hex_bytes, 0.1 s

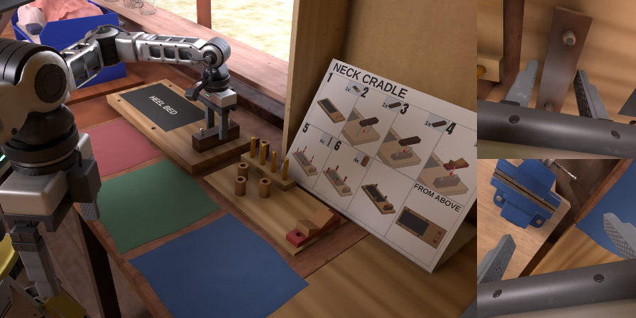R -191 362 358, 0 100 0, 8 0 100, 110. L -51 559 970, 0 100 0, -61 0 79, 46. Base. Camera 1517, 1 56 83, 100 -1 0

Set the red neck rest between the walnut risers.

8008008008008008000008007EA75E80080080094F800800800
